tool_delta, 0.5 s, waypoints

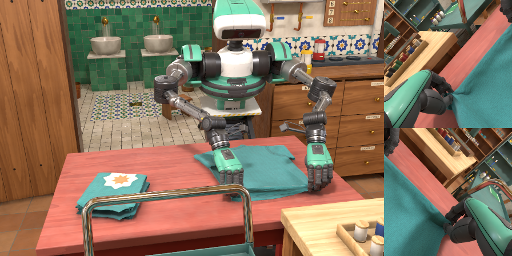R 122 616 1037, 1 100 -8, 39 -8 -92, 0, tips 15 47 121, 21 57 126, 4 56 124, -13 52 122, -28 54 109. L 378 620 1067, 1 100 -8, 13 7 99, 0, tips 16 -47 121, 23 -60 126, 4 -55 124, -12 -52 122, -27 -54 109. Base. Camera 644, -1 36 93, 100 1 0

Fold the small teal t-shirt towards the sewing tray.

R499502503500500501500t503521489i499482493m500494497r500500500l500500500 L499498502500500500500t502481489i497520492m500506497r500500500 B500500500
